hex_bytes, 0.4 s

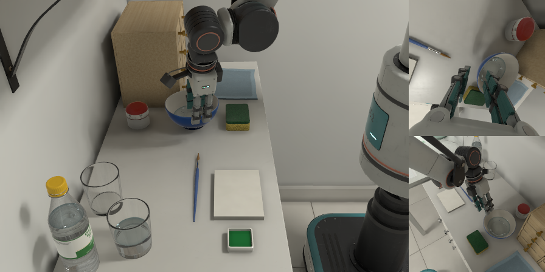R -31 544 866, -8 94 32, -25 -33 91, 40. Camera 647, -2 59 81, 100 3 0

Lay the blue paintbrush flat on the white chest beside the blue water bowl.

8C55CC65692E8EA2C0B41
